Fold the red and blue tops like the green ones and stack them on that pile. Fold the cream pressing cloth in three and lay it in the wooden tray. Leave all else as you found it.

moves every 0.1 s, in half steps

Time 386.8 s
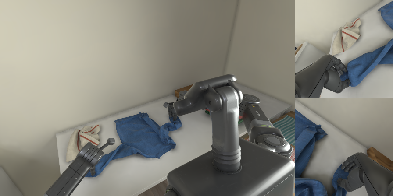C531 R532666463500600500470500595026t515526624i521567625m504567625r488568622l473570610e619623425 L428666370500600500576500434021t515471624i521435626m504435625r487434622l472432609e418624280

R502504499
hold
R502504499
Li500500499
hold
Rt500500501
L502500499
hold
Rm500501500
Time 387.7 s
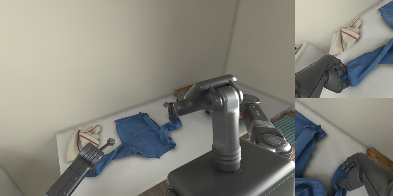C531 R532666463499600500470500595026t515526625i521567625m504568625r488568622l473570610e619623425 L428666370500600500576500434021t515471624i521435625m504435625r487434622l472432609e418624280

L502500499
L502502499
Rt501500500
Li500500501m499499501
hold
Rt501500499 Lt501501501m499498501
Lm500498501
hold
Rt500502500i500497500m500498500r500497500l500497500 Lt500497500i500504500m500502501r500503500l500503500
Rt500503500i500495500m500496500r500495500l500495500 Lt500494500i500506500m500504501r500505500l500505500
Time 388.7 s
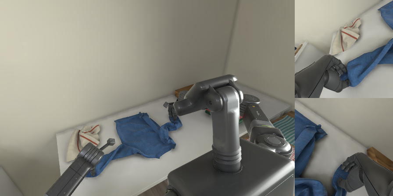C531 R532666463499600500470499595026t515526624i521567625m504567625r488568622l473570610e619623425 L428666370500600500576500434020t515471625i521436626m504435625r487435622l472432609e418624280

Ri500495500m500496500r500495500l500495499 L502500499t500494499i500506499m500505500r500505500l500506500
Rt500503500i500495500m500496500r500495500l500494499 Lt500494500i500507500m500505500r500506500l500506500
Rt500503500i500495500m500496500r500495500l500494500 Lt500495500i500506500m500505500r500505500l500506500
Ri500495500m500496501r500495500 Lt500496500i500505500m500504500r500506500l500506500
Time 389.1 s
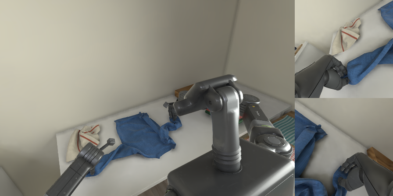C531 R532666463499600500470499595018t515529624i521561626m504563625r488562622l472563609e619623425 L428666370500600500576500434008t515465625i521443626m504441625r487441622l472439610e418624280

Rt500503501i500494500m500496501r500495500l500495500 L502502499t500494499i500507499m500505500r500506500l500506500
Rt500504500i500494500m500495500r500495500l500494500 Lt500494499i500506499m500505500r500506500l500506500
Rt500504500i500494500m500494500r500495500 Li500506499r500506500l501506500
Rt500506500i500494500m500494500r500495500l500495500 Lt500495500i500506499m500505501r500506500l501505500
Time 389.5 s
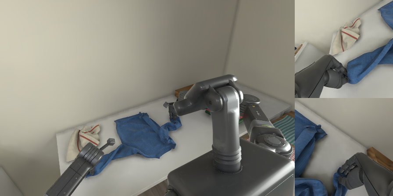C531 R532666463499600500470499595008t515532624i521554626m504556625r488555622l472556609e619623425 L428666370500600500576500434000t515462625i521448626m504447625r487449622l472447610e418624280

Ri500493499m500495500r500495500l500494500 Lt500499499m500505500
Rt500506500m500494500r500495500l500494500 Lm500505500
Rt500507500m500494500r500495500 L501502497t501481494i499509497m501503498
Rt501509498i499495499m500498499 Lt503467487i498514493m501505496
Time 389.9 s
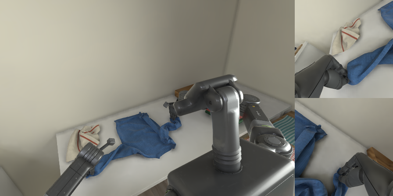C531 R532666463499600500470499595000t515535625i521549625m504551626r488549622l472550610e619623425 L428666370500600500576500434000t515465625i521452625m503452625r487453622l473451610e418624280

Rt503524491i498487494m500494496 L502500499t505457479i497520490m501508495
Rt505536482i497480490m501490494 L502500499m501509495
R502504499t506539479i497477488m501489494
Ri497477489
